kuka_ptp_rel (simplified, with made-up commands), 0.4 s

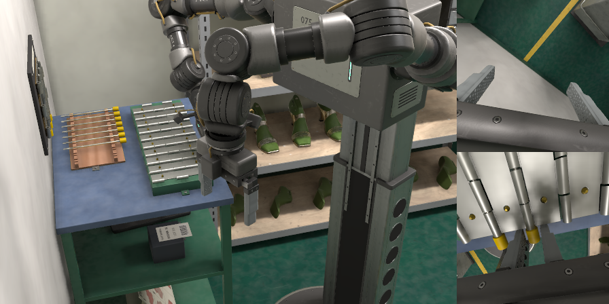R joints 38 79 -103 130 -35 -43 -35, 166 -421 44, 0 0 -100, -44 -90 0, 24. L joints 121 14 -123 79 -72 34 151, 600 186 415, 0 0 -100, 0 100 0, 110. Torso joints 882. Base. Camera 1184 882 1105, -54 -64 -54, -75 66 -2

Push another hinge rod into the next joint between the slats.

R: PTP_REL {A1 0.06, A2 0.66, A3 0.10, A4 1.31, A5 -0.55, A6 -0.57, A7 0.50}
R: GRIP(27.4)
L: PTP_REL {A1 0.05, A2 0.12, A3 0.07, A4 0.21, A5 0.00, A6 -0.08, A7 0.10}
